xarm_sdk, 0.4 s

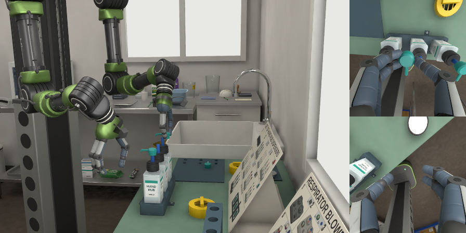R 450 -270 223, 0 0 -100, -22 -98 0, 56, tips 0 -37 145, 12 36 146, -12 36 147. L 439 61 245, 0 5 -100, 34 -94 -5, 19, tips 0 18 144, 12 -19 146, -12 -17 147. Base. Camera 1155 -1097 592, -49 85 -20, 87 50 -2
right.set_servo_cartesian([450.0, -270.3, 222.9, 179.8, 0.0, -12.8])
right.set_gripper_position(378)
right.move_thumb(0.0, -37.2, 145.5)
right.move_index(11.5, 36.0, 146.5)
right.move_middle(-11.5, 35.8, 146.5)
left.set_servo_cartesian([438.6, 60.8, 245.5, -177.3, -0.7, 20.0])
left.set_gripper_position(127)
left.move_thumb(0.0, 18.0, 144.1)
left.move_index(11.5, -18.5, 146.5)
left.move_middle(-11.5, -17.2, 146.5)
base.move(0.0, 0.0, 0.0)

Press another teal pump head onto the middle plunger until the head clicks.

right.set_servo_cartesian([450.1, -270.5, 222.9, 179.8, 0.0, -12.8])
right.set_gripper_position(380)
right.move_thumb(0.0, -37.0, 144.8)
right.move_index(11.5, 36.0, 146.7)
right.move_middle(-11.5, 36.1, 146.4)
left.set_servo_cartesian([417.6, 14.2, 249.2, -177.5, -0.3, 18.0])
left.set_gripper_position(27)
left.move_thumb(0.0, -14.6, 125.6)
left.move_index(11.5, 9.6, 132.6)
left.move_middle(-11.5, 10.7, 132.7)
base.move(-0.1, 0.0, 0.0)
